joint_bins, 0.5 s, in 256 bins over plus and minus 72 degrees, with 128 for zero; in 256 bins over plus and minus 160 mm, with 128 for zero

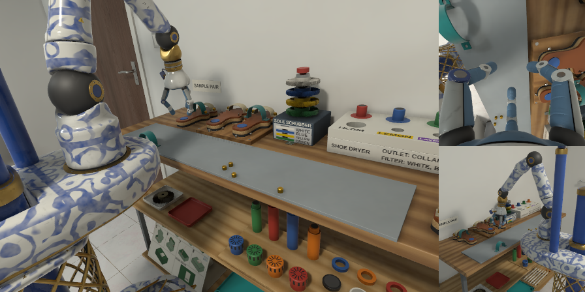R joints -29 13 -18 127 14 32 38, 429 95 129, 13 9 -99, 78 -62 5, 59, tips 0 -37 146, 32 19 146, -32 18 146. Torso joints 541. Base. Camera -159 -640 370, 66 64 -40, 66 -74 -10

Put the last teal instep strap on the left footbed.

86 115 126 150 91 112 220 106 128 128 128 128 128 128 128 128 128 128 128 128 128
